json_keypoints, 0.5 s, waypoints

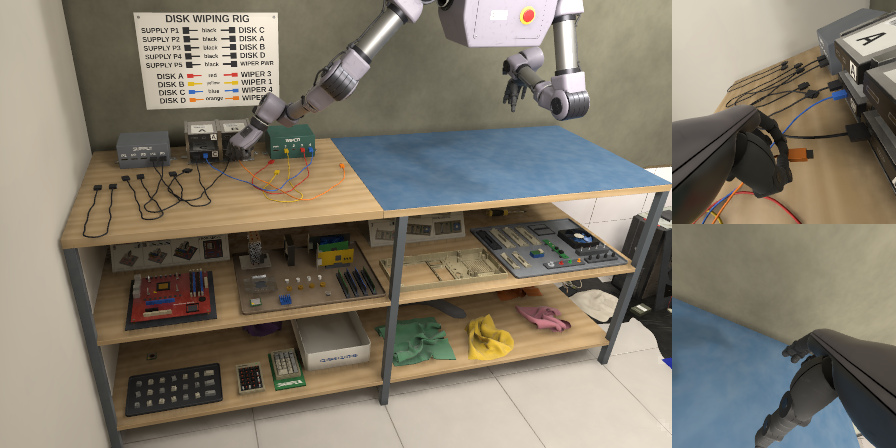R 321 -321 188, 0 0 -100, 94 -34 0, 96, tips 15 -12 123, 26 105 124, 5 106 125, -16 106 122, -40 102 103. L 265 733 47, 16 4 -99, 38 -93 2, 0, tips 16 -44 108, 21 -54 110, 5 -45 63, -12 -43 56, -28 -41 51. Base. Camera -1478 866 736, 85 -24 -47, -25 -97 3
{"right": {"points": [320.1, -320.8, 307.6, 266.1, -301.2, 187.4, 375.2, -340.5, 187.9], "thumb": [15.0, -12.0, 123.1], "index": [25.9, 105.4, 124.4], "middle": [5.0, 106.3, 125.3], "ring": [-16.1, 106.2, 121.7], "little": [-39.7, 102.0, 103.2]}, "left": {"points": [246.0, 727.6, 165.1, 269.1, 723.7, 46.9, 261.6, 742.2, 46.6], "thumb": [16.0, -43.6, 108.2], "index": [21.5, -54.1, 109.6], "middle": [5.0, -44.6, 63.1], "ring": [-11.8, -42.6, 55.7], "little": [-27.9, -40.7, 50.6]}, "base": [0.0, 0.0, 0.000]}

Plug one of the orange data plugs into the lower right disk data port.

{"right": {"points": [320.0, -320.9, 307.5, 266.0, -301.2, 187.3, 375.1, -340.5, 187.7]}, "left": {"points": [246.7, 726.4, 159.1, 270.6, 723.4, 41.2, 263.1, 742.2, 40.9], "thumb": [16.0, -47.6, 106.2], "index": [21.5, -51.1, 107.6], "middle": [5.0, -44.6, 63.0], "ring": [-11.8, -42.6, 56.7], "little": [-27.9, -39.7, 51.6]}}
